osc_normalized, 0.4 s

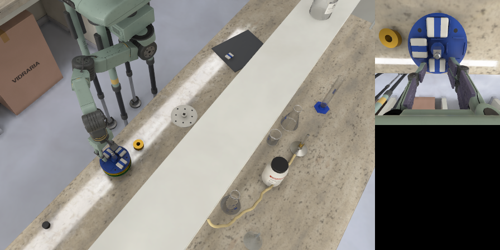R 525 -515 980, 0 0 -100, 10 -100 0, 48. Base. Camera 1168 -765 2219, -33 40 -86, 75 66 2

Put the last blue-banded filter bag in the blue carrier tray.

[-0.013, 0.060, 0.093, 0.000, 0.000, 0.000, 0.19, 0.000, 0.000, 0.000]
